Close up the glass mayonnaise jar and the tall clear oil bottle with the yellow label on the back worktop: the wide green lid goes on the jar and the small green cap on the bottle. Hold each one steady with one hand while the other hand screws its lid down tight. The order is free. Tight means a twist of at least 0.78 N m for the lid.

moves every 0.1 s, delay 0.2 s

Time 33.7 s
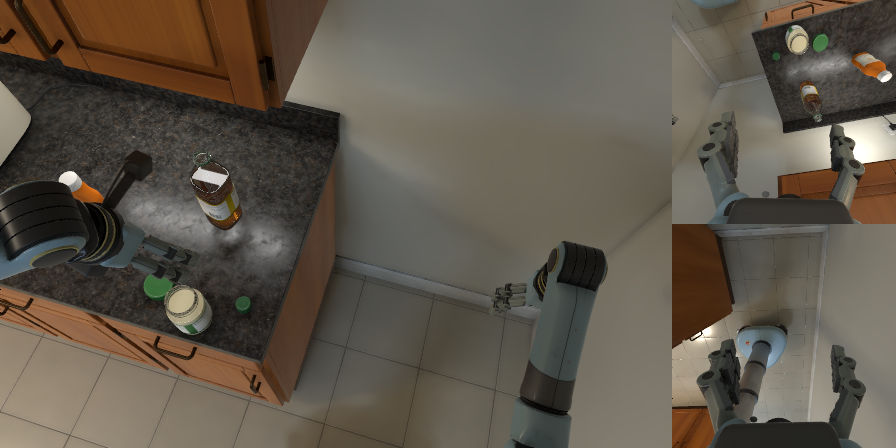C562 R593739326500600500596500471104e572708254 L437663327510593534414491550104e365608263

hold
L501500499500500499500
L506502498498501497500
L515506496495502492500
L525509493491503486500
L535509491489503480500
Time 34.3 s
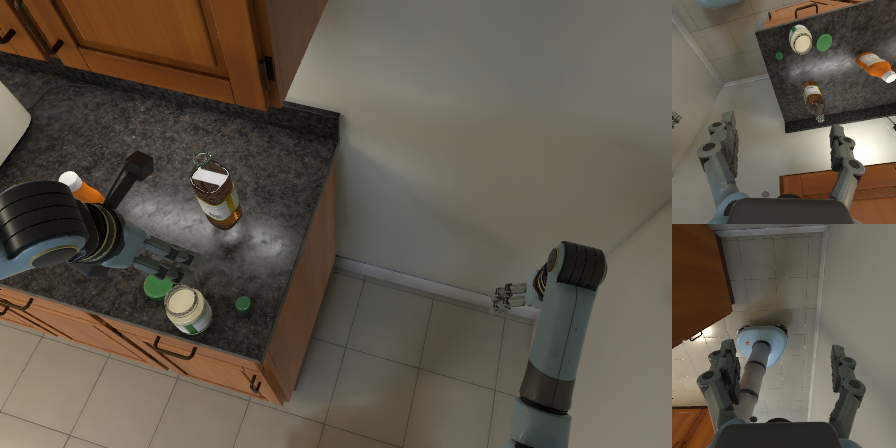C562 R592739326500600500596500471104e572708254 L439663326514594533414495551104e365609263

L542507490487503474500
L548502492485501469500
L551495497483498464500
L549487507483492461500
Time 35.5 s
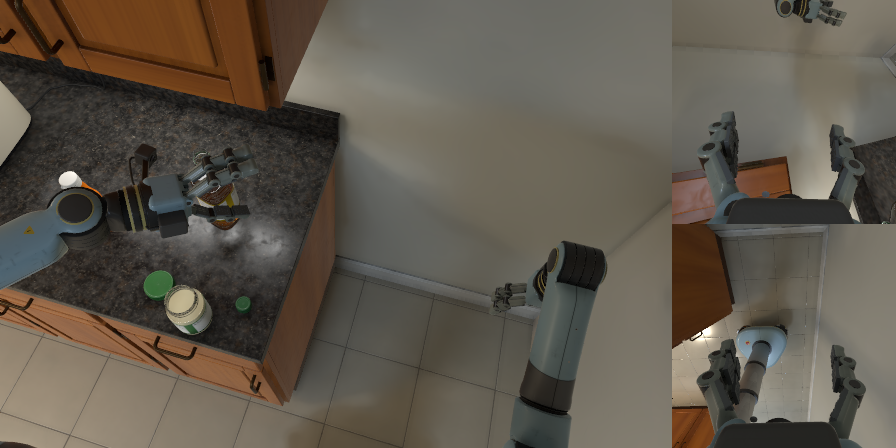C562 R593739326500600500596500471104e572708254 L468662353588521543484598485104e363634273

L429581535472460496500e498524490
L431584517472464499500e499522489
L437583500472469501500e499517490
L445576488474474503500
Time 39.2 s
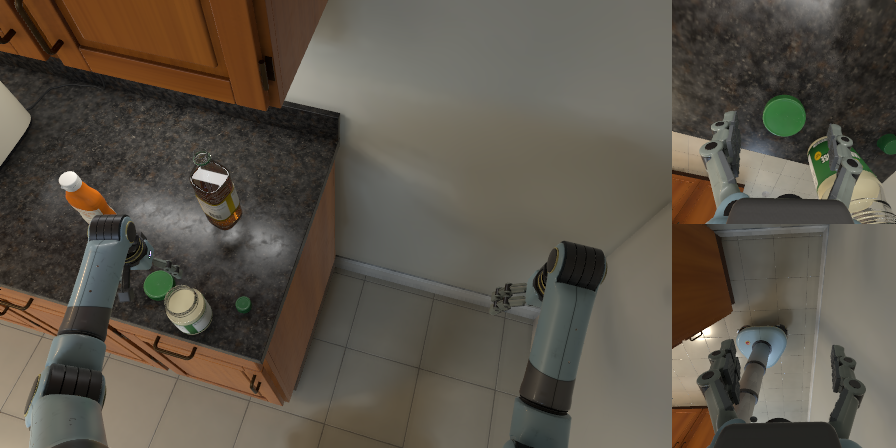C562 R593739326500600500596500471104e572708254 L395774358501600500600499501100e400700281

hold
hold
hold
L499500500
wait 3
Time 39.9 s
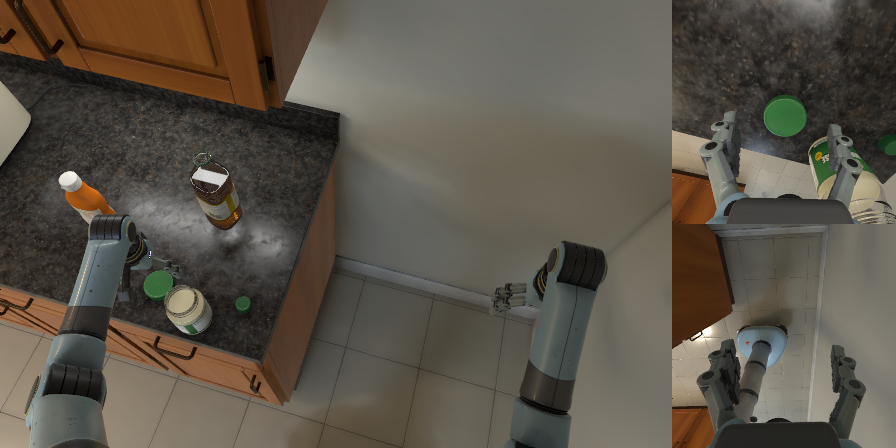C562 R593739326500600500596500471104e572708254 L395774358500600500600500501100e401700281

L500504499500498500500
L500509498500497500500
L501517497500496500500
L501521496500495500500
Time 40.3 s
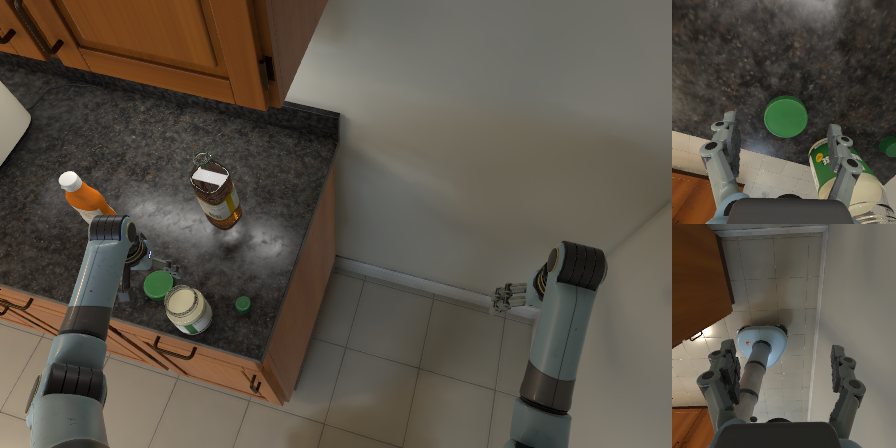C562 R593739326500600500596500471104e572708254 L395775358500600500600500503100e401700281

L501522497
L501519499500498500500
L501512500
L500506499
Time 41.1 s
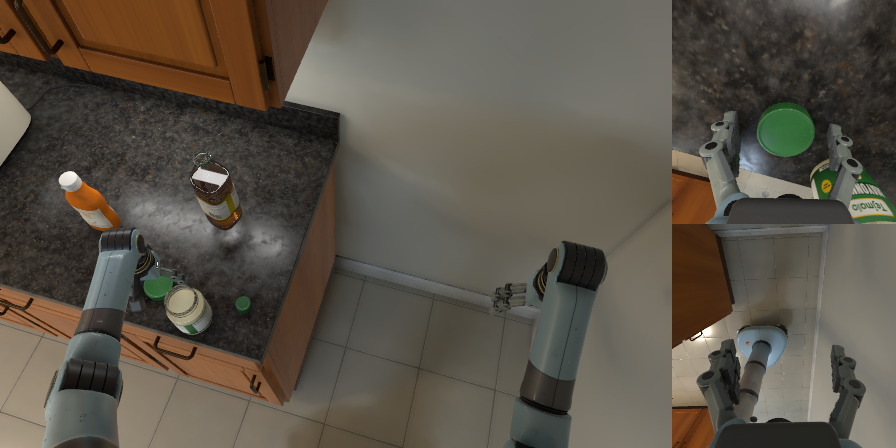C562 R593739326500600500596500471104e572708254 L395787356500600499600500508100e406702283

L500500500500500500460
L500500500500500500460
hold
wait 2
L501499500501500500465
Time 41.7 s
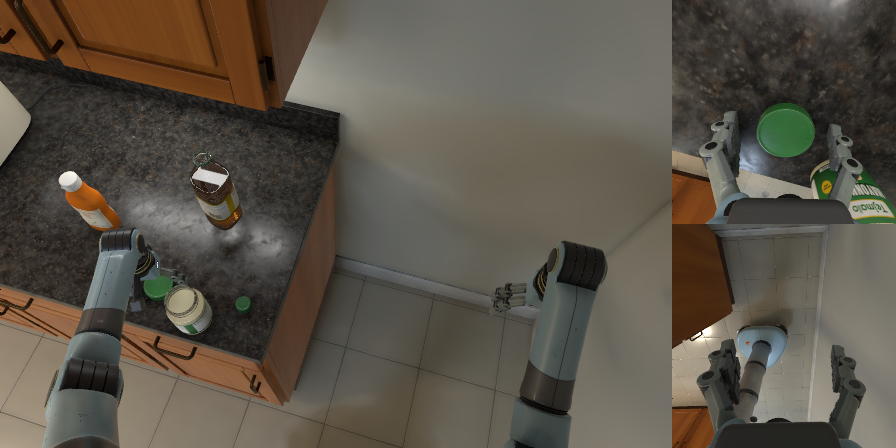C562 R593739326500600500596500471104e572708254 L395787356500600499600500508099e406702283

hold
L503502500500500499500
hold
hold
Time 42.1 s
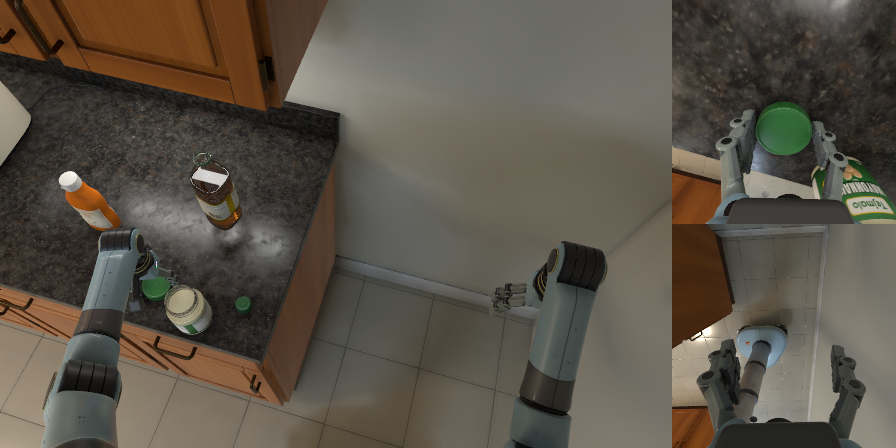C562 R592739326500600500596500471104e572708254 L394786356499600500600501508068e406702282

hold
L501497499500501499500
L501490499500503499500
L498476499501507500500
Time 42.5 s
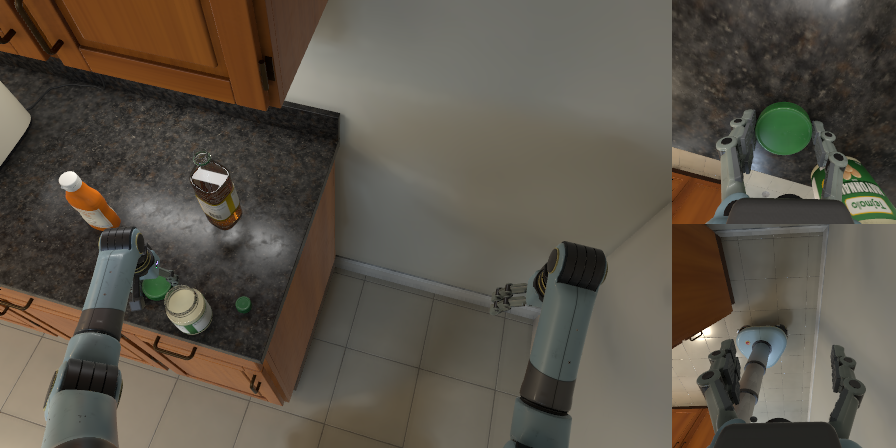C562 R593739326500600500596500471104e572708254 L395786356499600499600501508068e406702283

L497464499501512501500
L494454498500520503500
L493450497500527505500
L496447494499533505500
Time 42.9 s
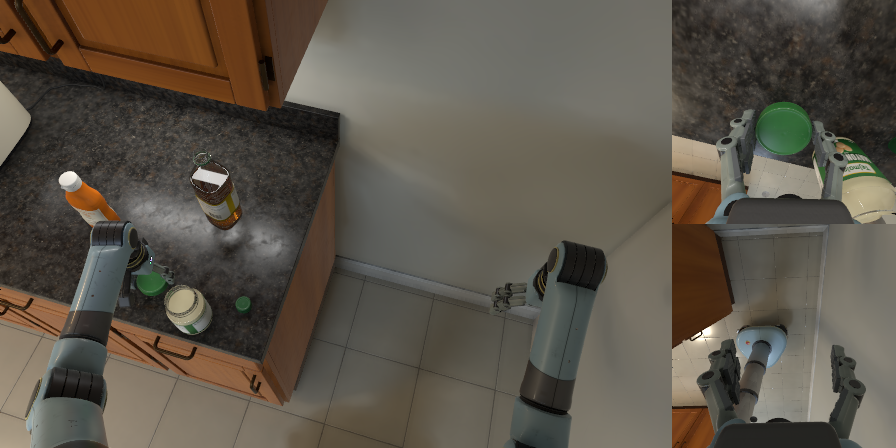C562 R593739326500600500596500471104e572708254 L394775356499600501600501495068e401701279

L501448489497536505500
L511452484496537503500
L522459481495537501500
L534471478494537498500
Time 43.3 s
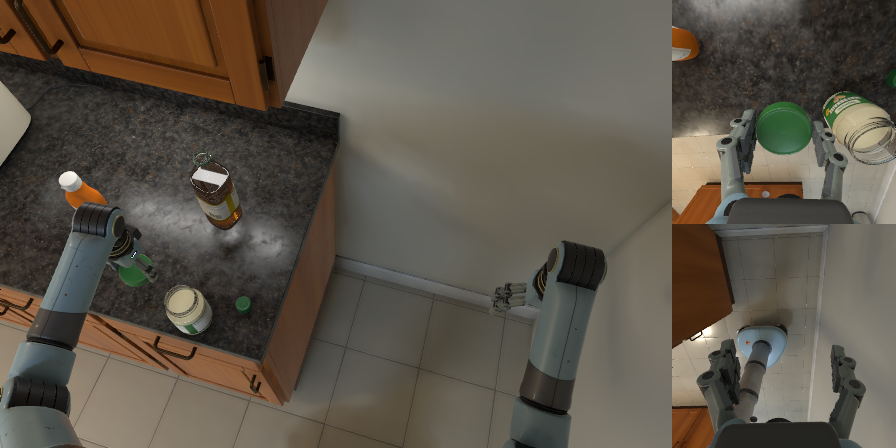C562 R593739326500600500596500471104e572708254 L393754354493600501587507451068e390696275

L541483476494537496500
L543497475497536496500
L540507476499533496500
L531510481501525496500
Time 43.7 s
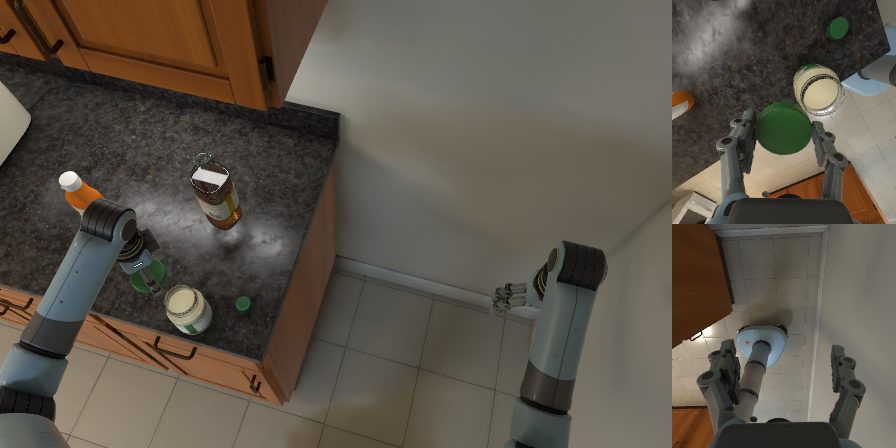C562 R593739326500600500596500471104e572708254 L407743345496600498550500414068e386694272

L520508487501517497500
L510504494
L503502498500503499500
hold
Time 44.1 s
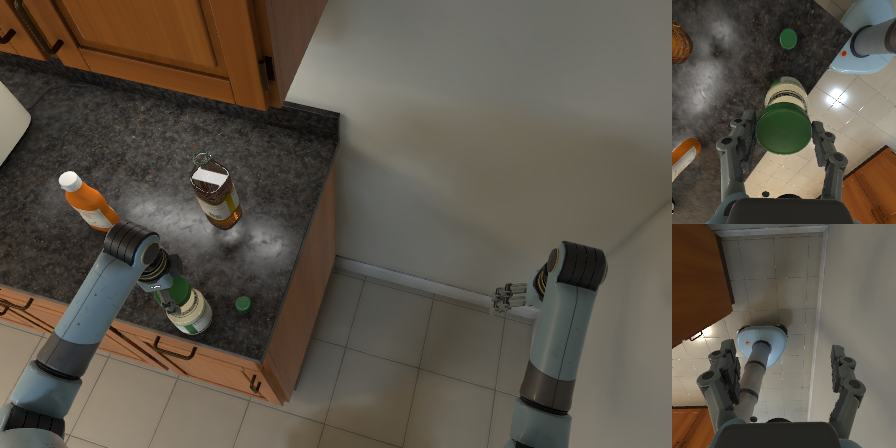C562 R593739326500600500596500471104e572708254 L418747338500600500520500402068e388699266

hold
L500504499
L501510498
L501514498
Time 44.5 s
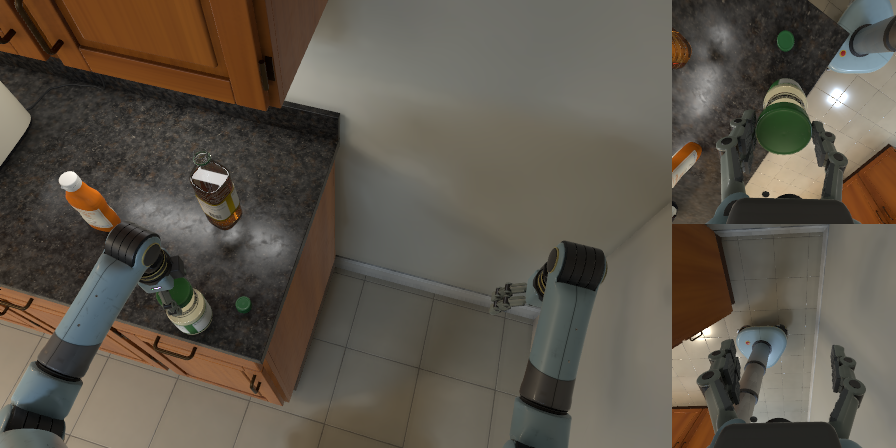C562 R593739326500600500596500471104e572708254 L419747338500600500519499402068e389699266

L500514498
L500510499
L500507500501501500500
L500504500501506501500
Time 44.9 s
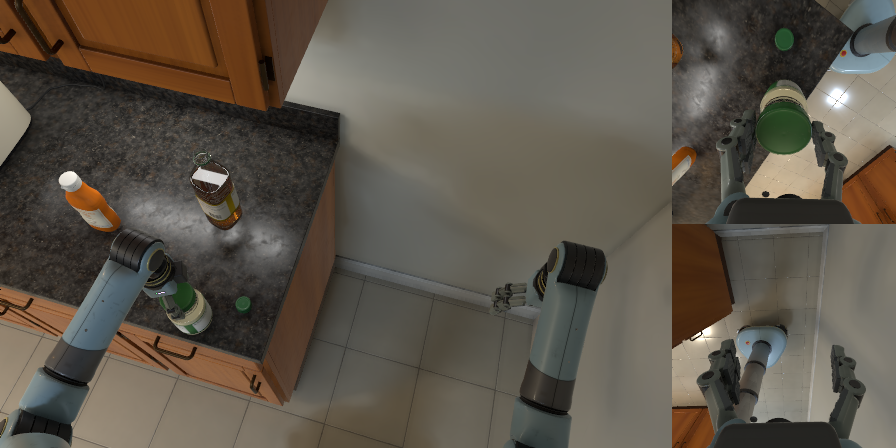C562 R593739326500600500596500471104e572708254 L419753337500600499519499402068e391701264

L499502500500509501500
L499501500500496500500
L500501501500483499500
L501500501500495500500
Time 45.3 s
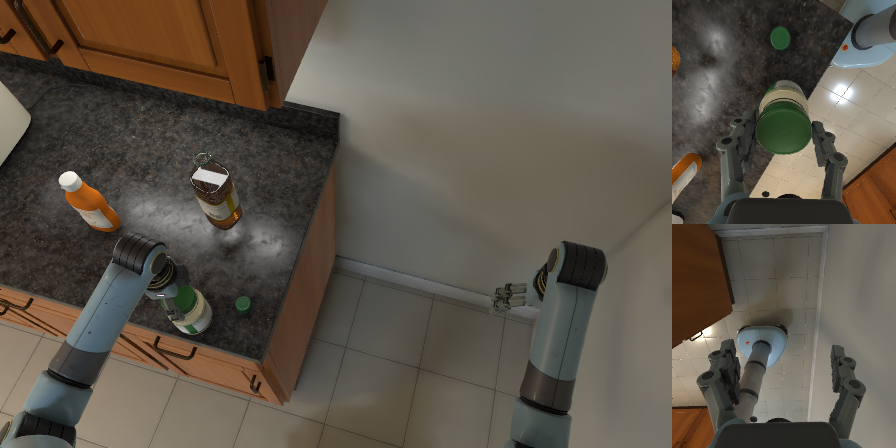C562 R593739326500600500596500471104e572708254 L419754337500600500512500401068e392702263

L502499500500513500500
L502500499500504500500
L501501497500487500500
L499501498500496500500
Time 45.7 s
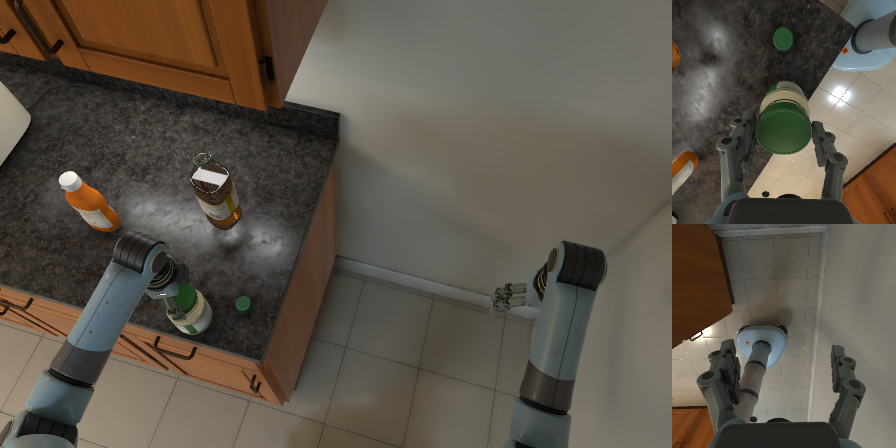C562 R593739326500600500596500471104e572708254 L419755338500600500514500401068e392703264

L498500498500513500500
L498500499500504500500
L499500500500486500500
L500501501500489500500
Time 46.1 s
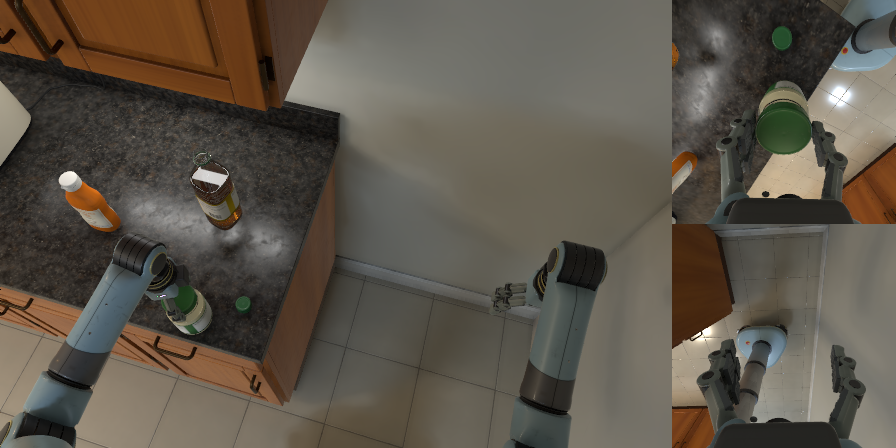C562 R593739326500600500596500471104e572708254 L419755337500600500514500401068e392702263

L501501500500504500500
L501501500500508500500
L500500500500504500500
hold
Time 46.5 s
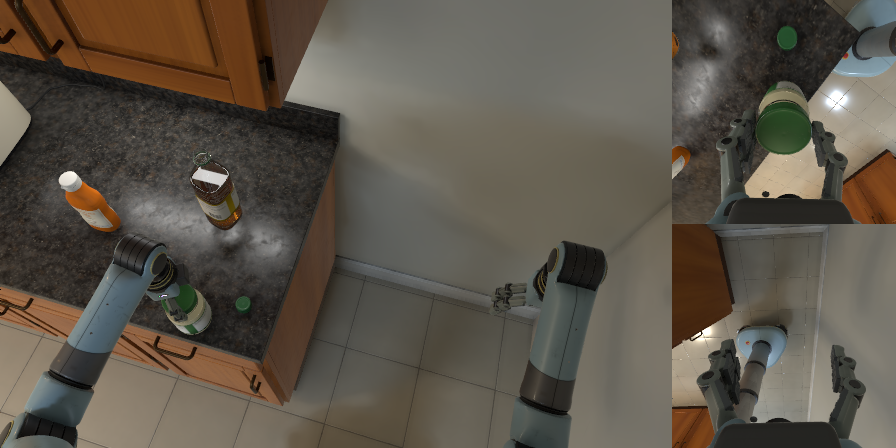C562 R593739326500600500596500471104e572708254 L419755337500600500521500402068e392703263

hold
L500502499
L500504499500500500523
L500504499
hold
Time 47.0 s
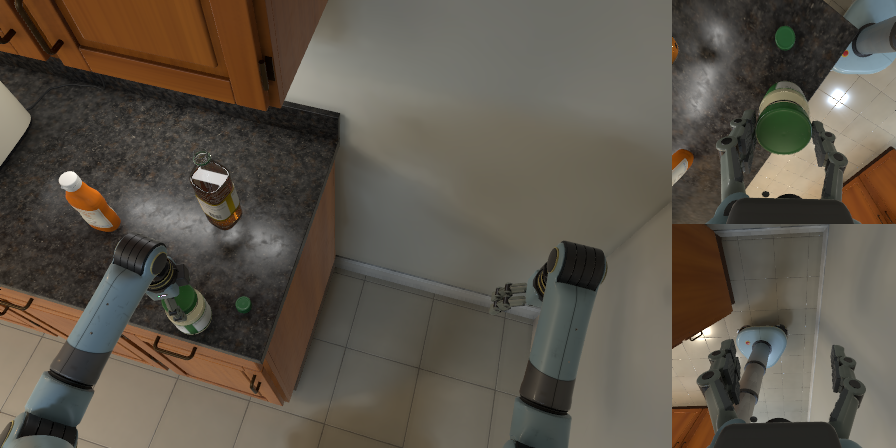C562 R593739326500600500596500471104e572708254 L419756337500600500520500402068e392703263

hold
hold
hold
hold
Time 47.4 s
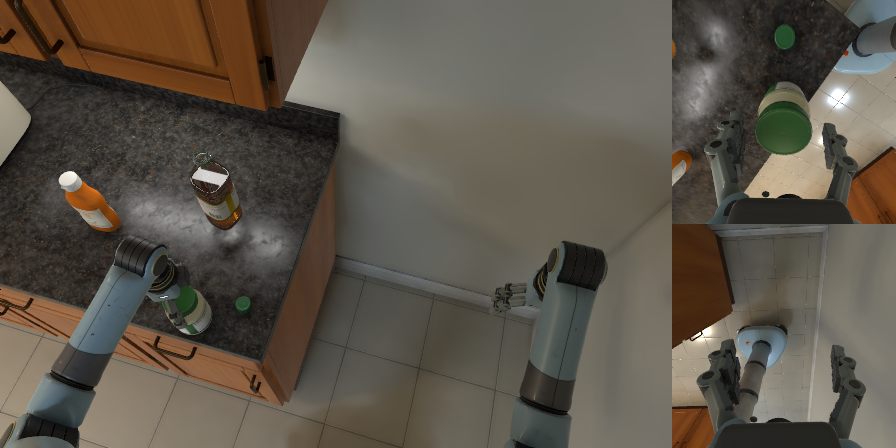C562 R593739326500600500596500471104e572708254 L419757337500600500520500402091e393703263

hold
R498498502501495500491 L500494500500500500513
R496496505501488501500 L499487500500501499500
R493493511502479501500 L496481500500505495500
R491490515503470502500 L493481501500508491500
R489488517504464502500 L489487501500511485500
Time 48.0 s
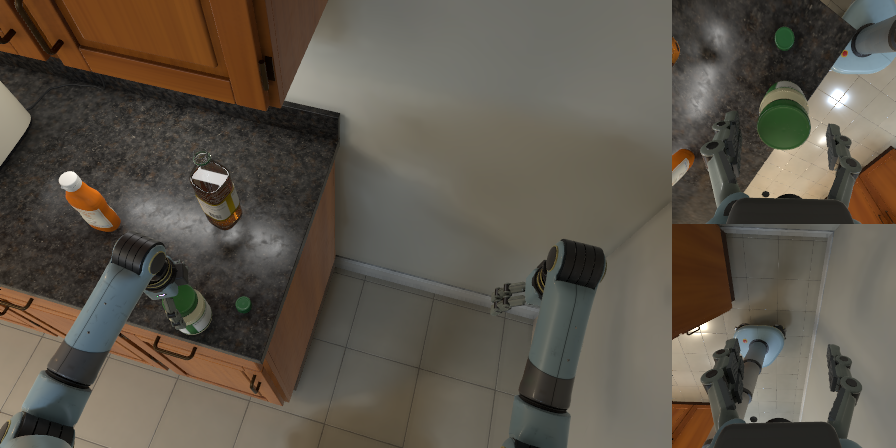C562 R592738327499600501598501482095e572708254 L419754337501600500519500402103e391702263

R488487518504462501500 L487495500500512480500
R488486518504461501500 L485501500500510477500
R488486518504461501500 L484505500500506476500
R488486518504461500500 L483510499502502476500
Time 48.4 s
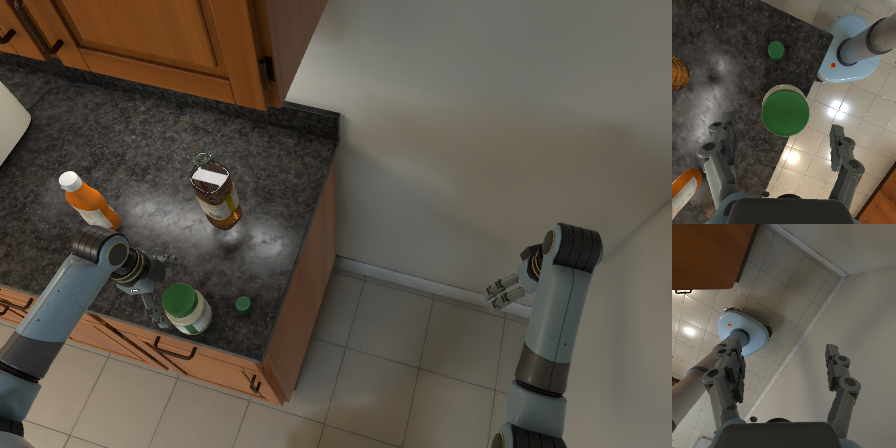C562 R587733335495600505594503533095e571704259 L414749338524597498503497400104e379689264

R487485518505461500500 L482513498504499477500
R486484518505461500500 L481516494507496479500
R486484518505461500500 L482518491508493480500
R486483518505461500500 L485518488509490481500
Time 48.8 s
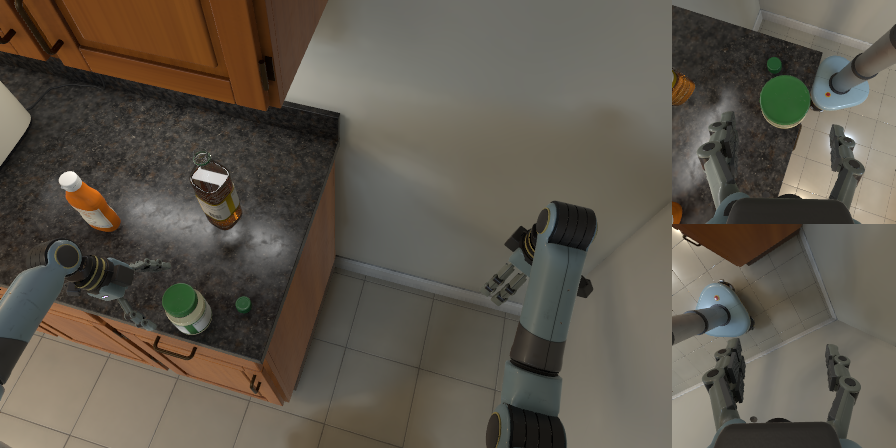C562 R582727342491599507562500578095e569699265 L408754337555584500500500400104e373682262

R486484518505461500500 L490518487508488481500
R486484517504461500500 L494516486507485481500
R485484517504461500500 L498514487505484481500
R485483517505461500500 L501513488504483481500
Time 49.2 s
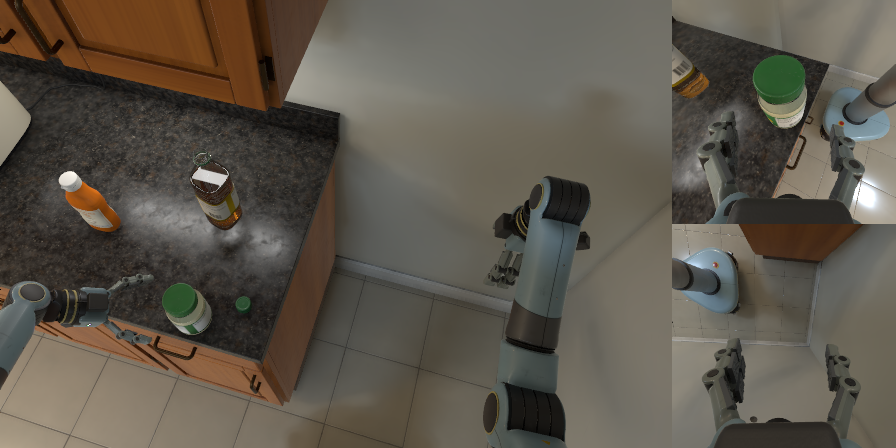C562 R576721350487599507511494599095e567693272 L402761333574564519516510402104e372683255

R486484517505461500500 L503512490503482480500
R487485516505463500500 L503510491502482480500
R488486514505466500500 L503508492502483482500
R491489510504474500500 L502506494502487487500
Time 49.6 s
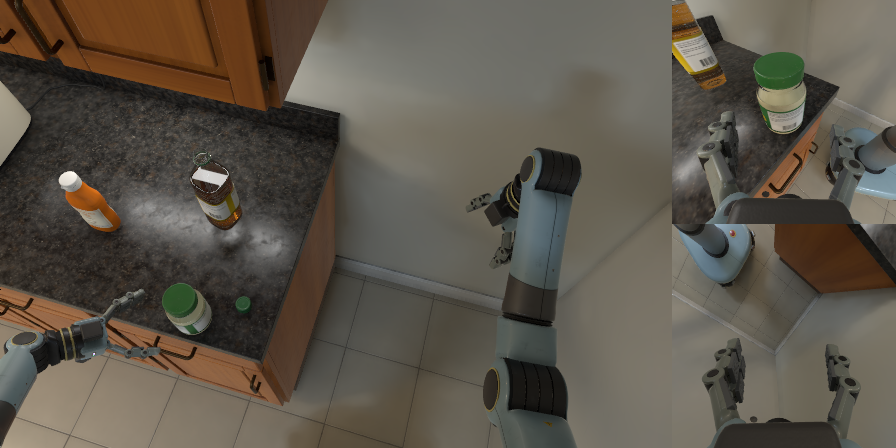C562 R570714357484599505457488589095e566684279 L402766328581541542543507410104e376690248

R495493506503483500500 L501505496501491492500
R498497502502492500500 L501502499500496496500
hold
hold
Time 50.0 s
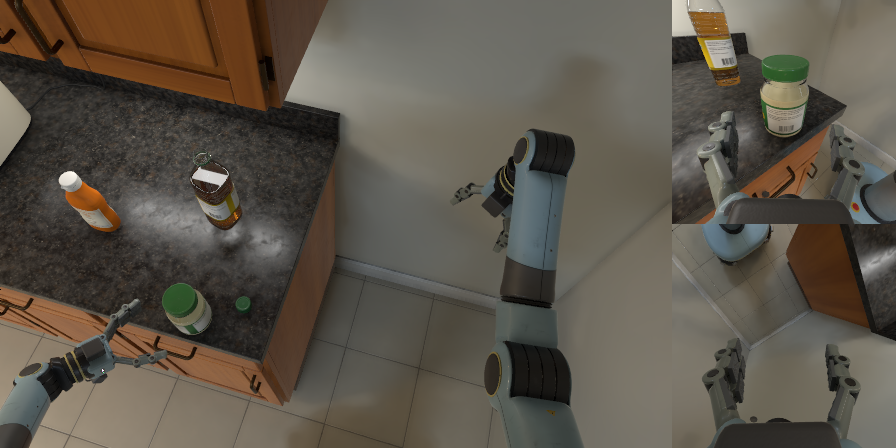C562 R566710361483598504430484569095e565677283 L403769326578526557559500419104e381697243

hold
hold
L504499503
L510500507
L518501514
